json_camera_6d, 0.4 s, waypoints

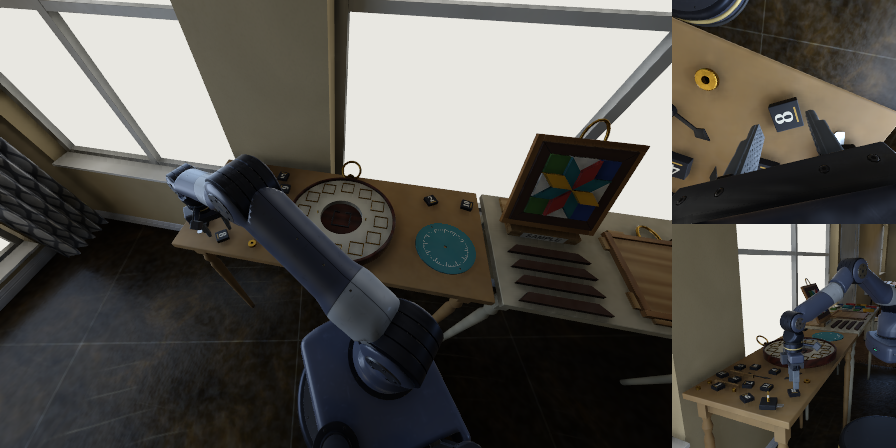R -391 17 831, 0 59 81, -89 37 -27, 54. Base. Camera 734, 0 -58 -81
{"arm": {"position": [-0.391, 0.017, 0.831], "rotation": [0.457, 0.721, -0.522, -0.890, 0.372, -0.265], "gripper": 0.054}, "base": [0.000, 0.000, 0.000]}

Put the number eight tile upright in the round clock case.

{"arm": {"position": [-0.394, 0.035, 0.857], "rotation": [0.457, 0.720, -0.522, -0.890, 0.372, -0.265], "gripper": 0.054}, "base": [0.000, 0.000, 0.000]}
